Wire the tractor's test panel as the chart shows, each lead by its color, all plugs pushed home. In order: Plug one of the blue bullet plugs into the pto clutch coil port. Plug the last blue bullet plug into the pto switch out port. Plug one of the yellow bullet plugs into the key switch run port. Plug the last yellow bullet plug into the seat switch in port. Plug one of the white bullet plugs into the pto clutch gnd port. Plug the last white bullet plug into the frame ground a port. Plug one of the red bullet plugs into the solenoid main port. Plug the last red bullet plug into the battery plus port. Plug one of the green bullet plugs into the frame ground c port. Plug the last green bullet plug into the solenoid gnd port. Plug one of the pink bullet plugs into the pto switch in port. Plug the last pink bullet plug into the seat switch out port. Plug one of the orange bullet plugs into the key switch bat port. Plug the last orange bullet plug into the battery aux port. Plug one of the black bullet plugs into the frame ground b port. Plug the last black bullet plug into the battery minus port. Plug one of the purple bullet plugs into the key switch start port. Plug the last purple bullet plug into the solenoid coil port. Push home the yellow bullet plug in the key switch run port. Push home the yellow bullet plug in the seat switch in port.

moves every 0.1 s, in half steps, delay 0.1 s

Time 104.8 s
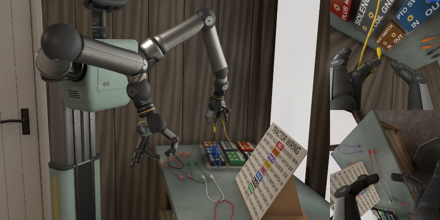C511 R499589528536593488411538527021t500479629i523603629m500519630r477602629e433500481 L565605732489592539417513446020t500521645i523422645m500484646r477469647e543473676

L497496502
L498496504
hold
L497498500
hold
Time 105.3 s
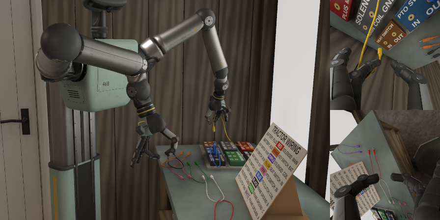C511 R499589528536593488411538527021t500479629i523603629m500519630r477602629e433500481 L565605733489592539417513446020t500521645i523422645m500484646r477469647e543473676

hold
hold
hold
hold
hold
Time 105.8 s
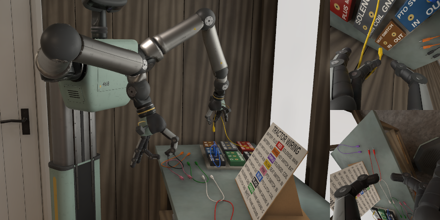C511 R499589528536593488411538527021t500479629i523603629m500519630r477602629e433500481 L565605733489592539417513446020t500521645i523422645m500484646r477469647e543473676

hold
hold
hold
hold
hold
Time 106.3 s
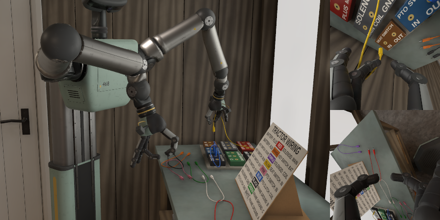C511 R499589528536593488411538527021t500479629i523603629m500519630r477602629e433500481 L565605733489592539417513446020t500521645i523422645m500484646r477469647e543473676

hold
hold
hold
hold
hold
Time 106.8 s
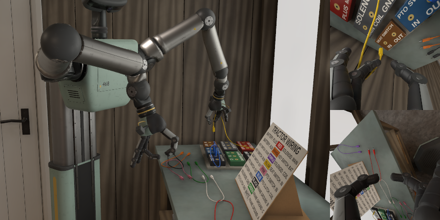C511 R499589528536593488411538527021t500479629i523603629m500519630r477602629e433500481 L565605733489592539417513446020t500521645i523422645m500484646r477469647e543473676

hold
hold
hold
hold
hold
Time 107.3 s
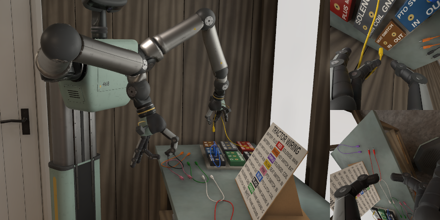C511 R499589528536593488411538527021t500479629i523603629m500519630r477602629e433500481 L565605733489592539417513446020t500521645i523422645m500484646r477469647e543473676

hold
hold
hold
L498478490e488482501
L497456475e472462505
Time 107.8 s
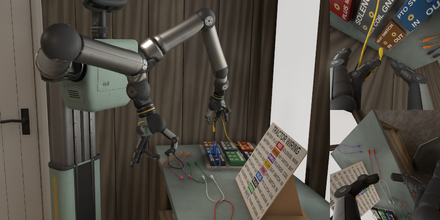C511 R499589528535593488411538527021t500479629i523603629m500519630r477602629e433500481 L565604732489592539417513446020t500521645i523422645m500484646r477469647e542471676

L491440452498500501500e459446507
L480440433498498504500e453446513
L468456422499500506500e457458523
L457478418497500507500e466476531
L452492417496500508500e475492542
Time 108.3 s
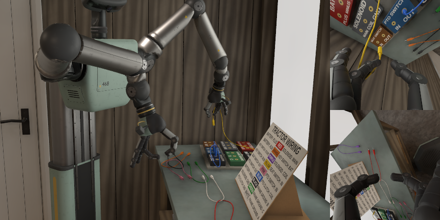C511 R499589528536593488411538527021t500479629i523603629m500519630r477602629e433500481 L559592714486592537417509446020t500521645i523422645m500484646r477469647e530459682

L448500415495500511500e484508550
L448502415494500512500e493520556
L449502416494498509500e500532556
L449500413494498509500e509532538
L448500415494500509500e517524510
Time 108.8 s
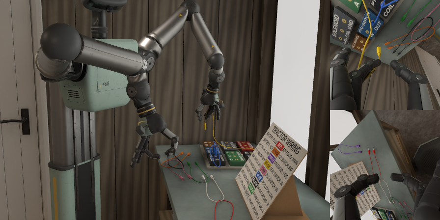C511 R499589528536593488411538527021t500479629i523603629m500519630r477602629e433500481 L546592691479592532416499445020t500521645i523422645m500484646r477469647e527464696

L448502415494500509500e523530506
L449506413494500509500e528532498
L453518416494500509500e537530476
L459534424494500509500e547532460
L468558437495500506500e557544453
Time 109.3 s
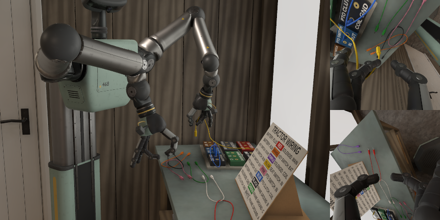C511 R499589528536593488411538527021t500479629i523603629m500519630r477602629e433500481 L532598666471592528416490446020t500521645i523422645m500484646r477469647e536471692

L480578450495500506500
L493590466
L500590476
L500570486
L499546491
